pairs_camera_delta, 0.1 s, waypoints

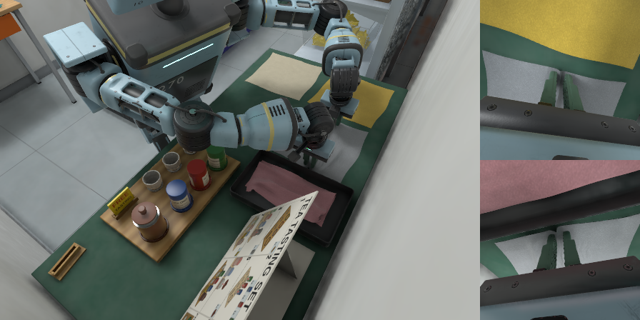R 222 7 894, 12 52 84, -83 -41 38, 12. L 339 -140 1003, 18 44 88, 83 41 -38, 12. Base. Camera 729, -4 -62 -78

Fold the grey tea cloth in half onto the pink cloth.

R: position x=+1 y=+3 z=+3 rotation rx=+0.2 ry=+0.3 rz=+0.1 grip=-2 | L: position x=+2 y=+2 z=+4 rotation rx=-0.1 ry=+0.4 rz=+0.1 grip=-1 | base forward=+0 left=+0 turn_left=+0.0
